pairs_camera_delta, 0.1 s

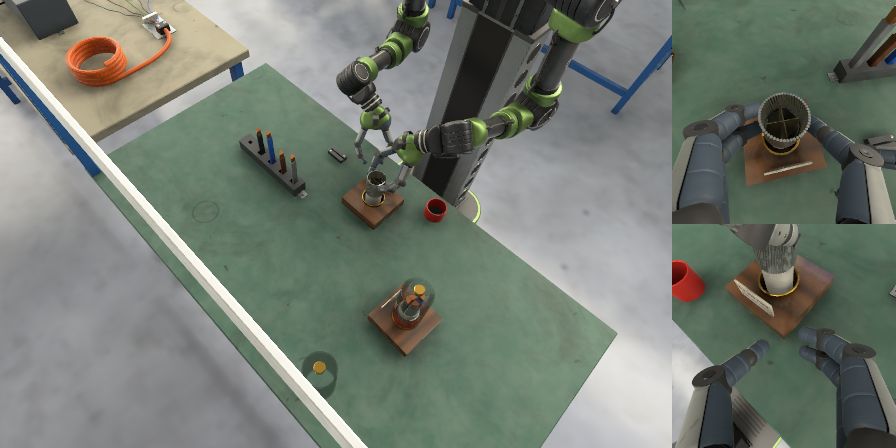R 110 -195 1250, -4 96 29, -100 -4 -2, 31, tips 0 -25 145, 12 24 147, -12 24 146. L 115 -122 1146, -67 65 37, -49 -75 44, 44, tips 0 31 145, 12 -31 146, -12 -30 146. Base. Camera 1039, 3 -51 -86

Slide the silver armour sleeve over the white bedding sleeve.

R: position x=+0 y=+0 z=+0 grip=-1 index index_x=+0 index_y=+0 index_z=+0 middle middle_x=+0 middle_y=+0 middle_z=+0 | L: position x=-1 y=+16 z=+29 rotation rx=+0.0 ry=+0.0 rz=+0.0 grip=-15 thumb thumb_x=+0 thumb_y=-23 thumb_z=-6 index index_x=+0 index_y=+20 index_z=-6 middle middle_x=+0 middle_y=+19 middle_z=-5 | base forward=+0 left=+0 turn_left=+0.0
